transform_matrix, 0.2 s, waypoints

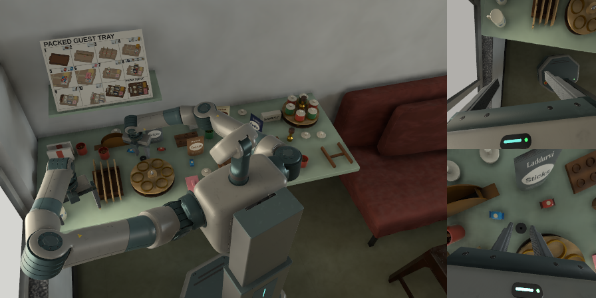R 700 113 34, 12 -13 -98, -74 -67 0, 46. L 345 495 290, 0 0 -100, 0 -100 0, 128. Base. Camera -576 509 1558, 54 -38 -75, -54 -84 4
right matrix: 0.663 -0.739 0.121 0.700 -0.727 -0.674 -0.131 0.113 0.178 -0.001 -0.984 0.034; gripper: 0.046
left matrix: 1.000 0.000 -0.002 0.345 0.000 -1.000 -0.002 0.495 -0.002 0.002 -1.000 0.290; gripper: 0.128
base: 0.000 0.000 0.000

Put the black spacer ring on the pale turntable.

right matrix: 0.693 -0.709 0.127 0.700 -0.698 -0.705 -0.125 0.114 0.178 -0.002 -0.984 0.016
left matrix: 1.000 0.001 -0.001 0.345 0.001 -1.000 -0.001 0.495 -0.001 0.001 -1.000 0.290
